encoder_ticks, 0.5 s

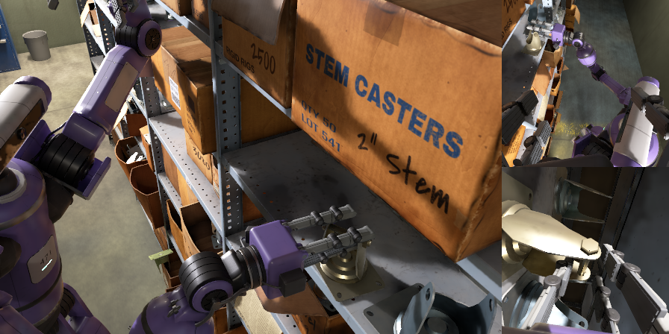R joints 71 24 -6 96 44 -56 93, 721 31 114, 76 65 0, 0 0 100, 36. L joints 157 90 -51 89 -42 108 -129, 195 191 379, 51 -60 -61, -52 -78 34, 128. Torso joints 537. Camera 723 -506 643, -24 76 -60, 95 30 0
2853,2316,1980,3142,2551,1406,3110,36,3834,3078,1464,3066,1566,3272,578,128,537

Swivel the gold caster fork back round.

2815,2349,2008,3219,2593,1369,3116,36,3834,3076,1464,3066,1566,3272,579,128,537
